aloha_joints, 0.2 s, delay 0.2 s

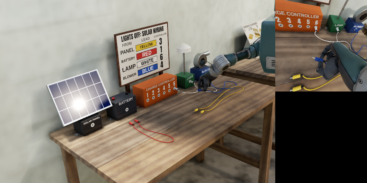R joints 35 57 -65 120 17 -77 118, 478 -182 85, 18 31 -93, 70 -71 -10, 1, tips 18 35 106, 20 56 108, 6 45 63, -10 42 56, -22 41 51. Torso joints 780. Base. Camera -142 1358 770, 53 -76 -37, -84 -54 -8
[0.603, 0.989, -1.141, 2.103, 0.304, -1.350, 2.063, 0.01, 0.018, 0.035, 0.106, 0.020, 0.056, 0.108, 0.006, 0.045, 0.063, -0.010, 0.042, 0.056, -0.022, 0.041, 0.051, 0.780, 0.000, 0.000, 0.000]

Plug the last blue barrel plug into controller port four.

[0.679, 0.682, -1.070, 1.819, 0.295, -1.660, 2.290, 0.01, 0.019, 0.041, 0.103, 0.021, 0.048, 0.104, 0.006, 0.045, 0.064, -0.011, 0.042, 0.056, -0.022, 0.041, 0.050, 0.780, 0.000, 0.000, 0.000]
